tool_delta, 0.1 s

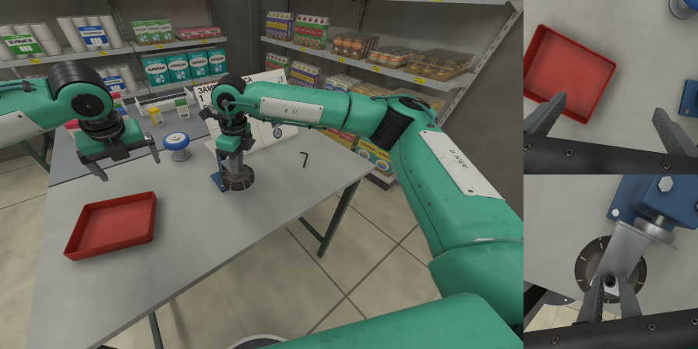R -71 379 433, -1 100 -1, 35 2 94, 19. L -327 325 373, -15 97 21, 83 1 56, 110. Base. Camera 1375, 0 69 73, 100 0 0

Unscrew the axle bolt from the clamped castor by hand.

R501501500499501541508 L500500500 B500500500
